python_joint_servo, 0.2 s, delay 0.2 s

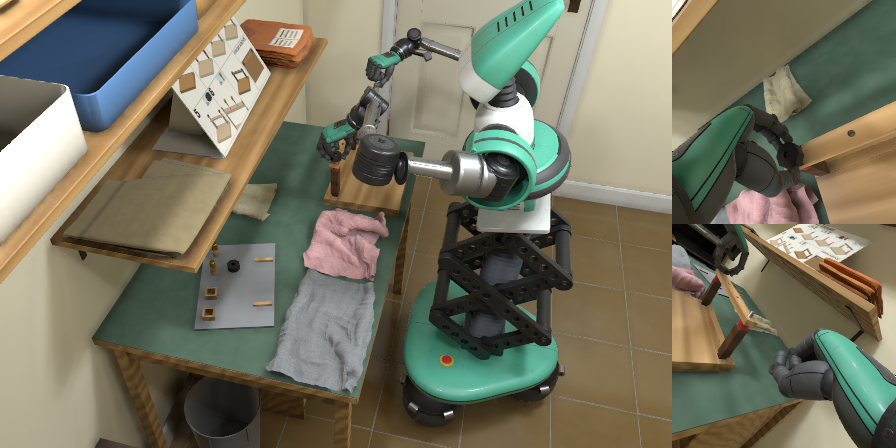R joints -5 65 26 90 128 -69 -70, 477 -417 163, 31 41 -86, 53 68 51, 0, tips 35 65 102, 20 42 64, 5 40 64, -10 38 59, -22 37 55. L joints 117 26 -103 112 64 -82 97, 503 3 178, 1 0 -100, -99 -12 -1, 29, tips 16 -23 124, 24 -69 125, 6 -66 125, -10 -42 56, -22 -42 51. Torso joints 199. Base. Camera 133 1469 1286, 18 -72 -67, -97 -25 0
right.servo_j([-0.090, 1.143, 0.456, 1.578, 2.239, -1.200, -1.226])
right.gripper.move(0.000)
right.move_thumb(0.035, 0.065, 0.102)
right.move_index(0.020, 0.042, 0.064)
right.move_middle(0.005, 0.040, 0.064)
right.move_ring(-0.010, 0.038, 0.059)
right.move_little(-0.022, 0.037, 0.055)
left.servo_j([2.038, 0.453, -1.791, 1.951, 1.116, -1.432, 1.685])
left.gripper.move(0.029)
left.move_thumb(0.016, -0.023, 0.124)
left.move_index(0.024, -0.069, 0.125)
left.move_middle(0.006, -0.066, 0.125)
left.move_ring(-0.010, -0.042, 0.056)
left.move_little(-0.022, -0.042, 0.051)
torso.move(0.199)
base.move(0.000, 0.000, 0.000)

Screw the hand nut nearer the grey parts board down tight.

right.servo_j([-0.092, 1.145, 0.467, 1.583, 2.238, -1.202, -1.220])
right.move_thumb(0.035, 0.065, 0.103)
right.move_ring(-0.009, 0.037, 0.059)
right.move_little(-0.021, 0.037, 0.055)
left.servo_j([2.043, 0.563, -1.795, 2.001, 1.115, -1.219, 1.370])
left.gripper.move(0.014)
left.move_thumb(0.015, -0.032, 0.122)
left.move_index(0.023, -0.064, 0.124)
left.move_middle(0.006, -0.063, 0.124)
left.move_ring(-0.011, -0.043, 0.056)
torso.move(0.196)
